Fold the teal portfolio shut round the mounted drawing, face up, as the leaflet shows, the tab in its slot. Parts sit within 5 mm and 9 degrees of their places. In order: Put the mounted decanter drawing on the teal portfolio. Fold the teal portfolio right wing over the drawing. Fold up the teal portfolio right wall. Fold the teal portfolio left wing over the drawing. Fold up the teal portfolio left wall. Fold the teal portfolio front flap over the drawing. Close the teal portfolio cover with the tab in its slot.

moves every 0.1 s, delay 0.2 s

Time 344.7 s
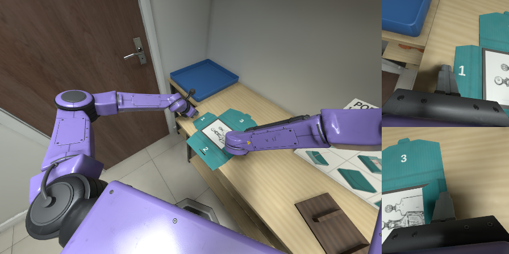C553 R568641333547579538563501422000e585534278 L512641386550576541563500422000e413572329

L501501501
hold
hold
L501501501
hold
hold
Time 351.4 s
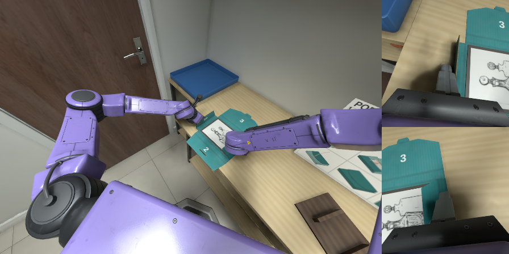C553 R568641333547579538563500422000e585534278 L522643379550576541563500423000e419573332

R501503500 L526501514
R503502498 L520502507
R505501496 L513502502
R510499492
R514497489499499500500
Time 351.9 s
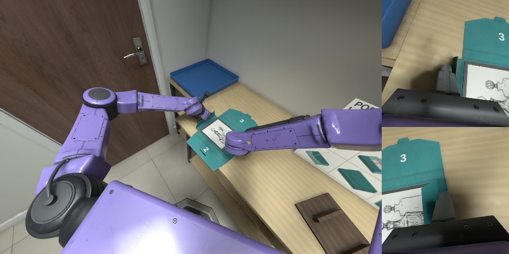C553 R569641332547580538563500422000e586533277 L531644384549577541564500423000e429574334

R519493491499496500500
R522490498500490500500
R526486510500480500500e526487474
R528484522500470500500e531489470
R524485534500463500500e532494471
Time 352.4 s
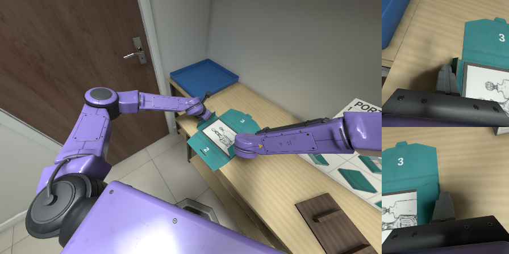C553 R576638330543580542570500429000e592530271 L531644384550576541563500423000e430574334

R516489541500460500500e528501478
R508493546500459500500e520507488
R500495549501459500500e510508499
R490500548500459500500e496507511
R480504545500459501500e470499525
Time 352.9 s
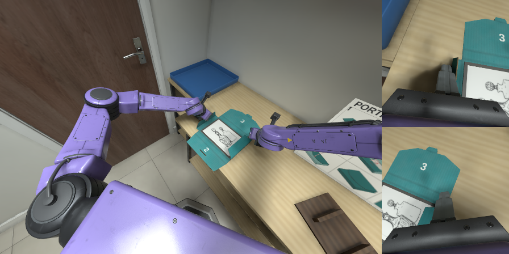C553 R582634347514580558597500477000e602530263 L531644384550576541563500423000e429574335

R471507540501462501500e434492537
R467506537502465501500e420495540
R463505536502466500500
R459507534501464500500
R460513530500465500500
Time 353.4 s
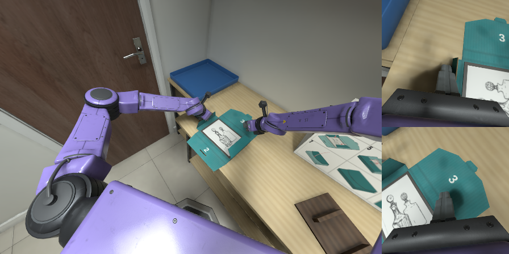C553 R572637363482580558595500530000e580529277 L532644384550576541563500423000e430574334

R466516523500472500500
R476518517500481500500
R484518510
R492517505
R496514502
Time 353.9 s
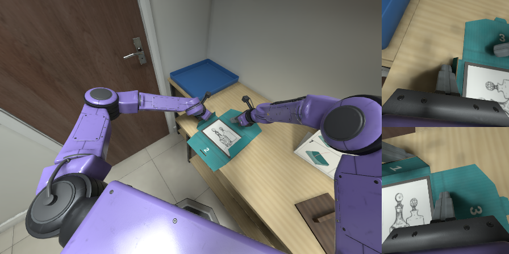C553 R560643373463580547578500563000e572542286 L531644383550576541563500423000e430574334

R497513501
hold
hold
hold
hold
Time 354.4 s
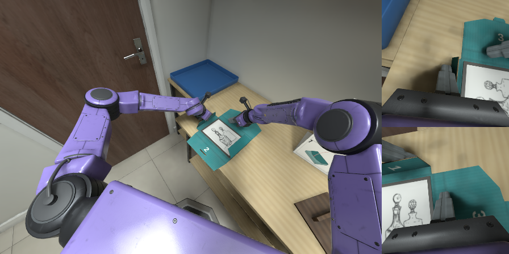C553 R559644374462579548578499563000e573543288 L532644384550576541563501423000e430574336

hold
L500502504
hold
L500503504
hold
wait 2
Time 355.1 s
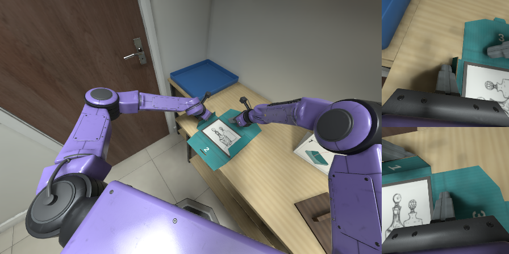C553 R559644374462579548578499563000e573543288 L531644385550576541563501423000e430574336

L503502502
L505502501499501500500
L506502500
L506501499
L504500499
L503498499
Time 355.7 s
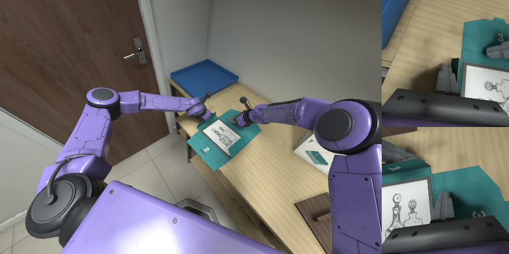C553 R559644374462579548578499563000e573543288 L533644384550576541563500422000e431574336

L503497499
L503496498
L504495498
L505494497
L505494496
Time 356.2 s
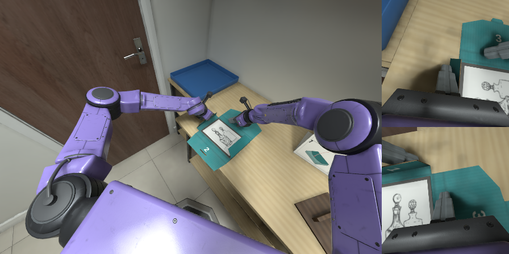C553 R560644374463579548578499563000e573543287 L533642383550577541563501422000e431573336

L506494495
L507496494
L508498493
L508500493
L509503493
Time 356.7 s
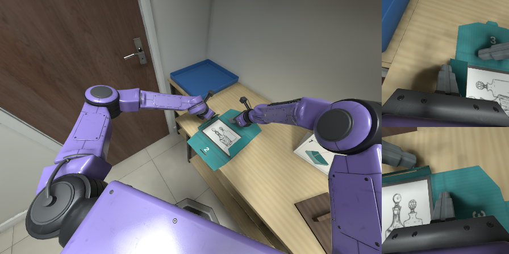C553 R559644374463579548578499563000e573543288 L535639382550576541563501422000e432572336

L509506492
L509509492
L507510494
L504510497
L502510499
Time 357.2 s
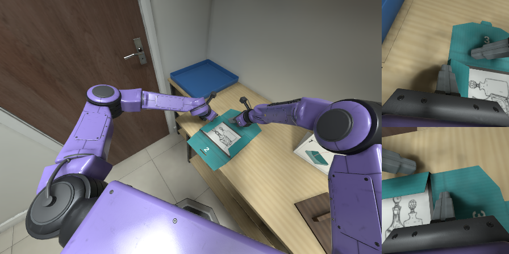C553 R559644374463579548578499563000e573543288 L538639378550576541563500422000e433572336

L501511500
L501510501
hold
hold
L501503501
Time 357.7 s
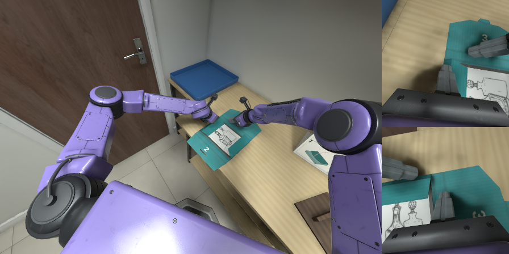C553 R559644375463579548578498563000e573543288 L539641377551576541563500422000e434573337

L502498499
L504495495
L505494490
L503495488
L498496488
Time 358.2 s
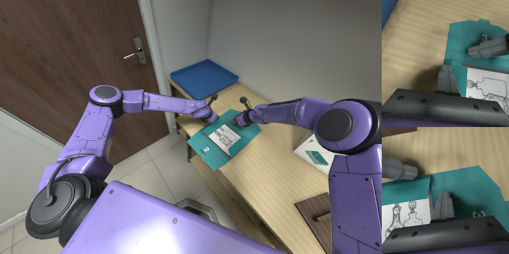C553 R559644374463579548578499563000e573543287 L539640376550576541563500422000e434572336

L493496490
L490494489500500499500
L487490485501500499500
L483486480501501498500
L477484475501508498500
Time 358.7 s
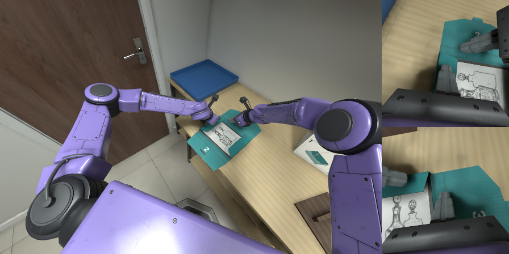C553 R559644374462579548578499563000e573543288 L537637370551576541563500422000e430570336

L471486472500516499500
L465489470500526500500e446495477
L461492468499534500500
L461497467499539500500
L463501465499541499500
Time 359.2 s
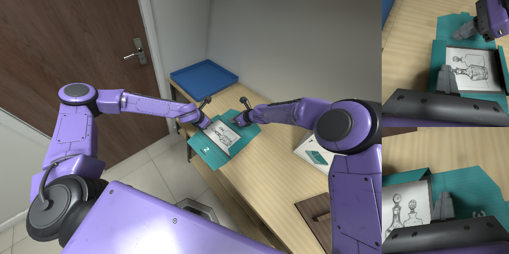C553 R559643374462579548578499563000e573543288 L526630358558575532547501412000e411566329

L466507463499541499500
L468511461499541499500
L471515460499542499500
L473517460499542500500
L479522461499542500500
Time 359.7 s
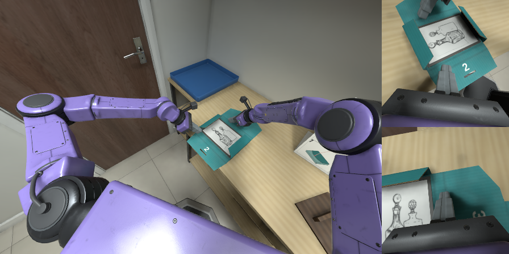C553 R559643374462579548578499563000e573543287 L510631342566575495492501400000e397569319

L485526464499540500500
L493530471499532500500
L498530481499521500500
L502525491499511500500
L503519498
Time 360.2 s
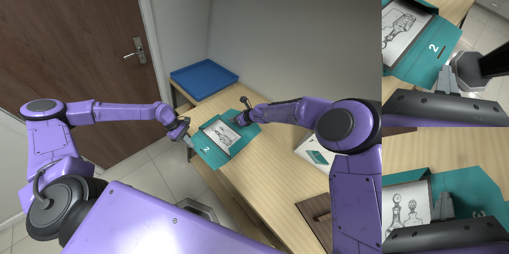C553 R559643374462579548578499563000e573543287 L503640327554575462442501419000e400572321

L503511501
hold
hold
hold
L503501505
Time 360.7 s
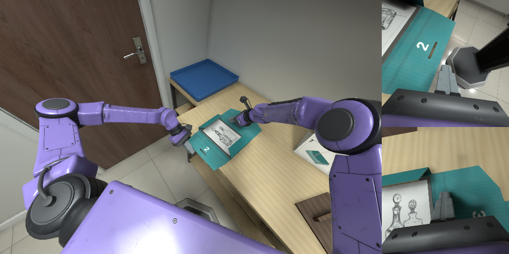C553 R559643374462579548578499563000e573543287 L504646325552574458437500423000e402574323

L506501506
L506500507
L505499505
L503496504
L502492504
L503487504
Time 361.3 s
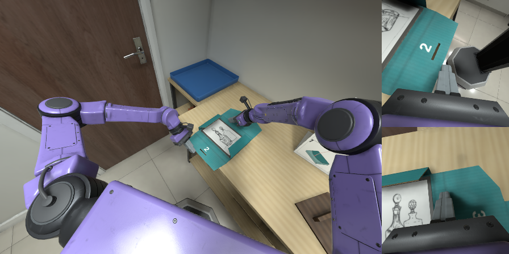C553 R559643374462579548578499563000e573543287 L505645326552574458437500423000e404573324

L504484505
L506480507
L509476509
L513474513
L517475516
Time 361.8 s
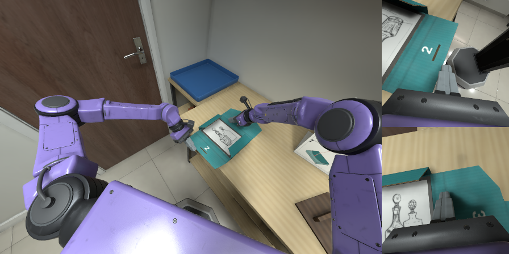C553 R560643374463579548578498563000e573543288 L506639327551574457436500423000e404571324

L521478519
L523482520
L521494519
L517506515
L512518512
